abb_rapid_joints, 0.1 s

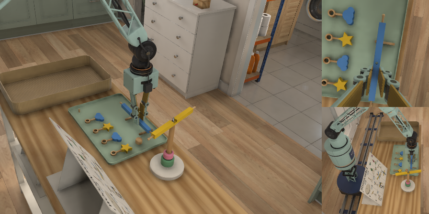R joints 8 47 101 0 31 81, 822 -109 75, 2 0 -100, 100 2 2, 17. Torso joints 155. Camera 195 -1041 946, 51 64 -58, 82 -57 9
MoveAbsJ [7.9,47.5,100.8,0.3,30.9,80.7], vmax, fine, tool0;
g_MoveTo 16.7;
Set_torso [155.1];

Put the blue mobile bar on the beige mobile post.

MoveAbsJ [8.8,44.8,100.1,0.9,34.7,78.0], vmax, fine, tool0;
g_MoveTo 9.9;
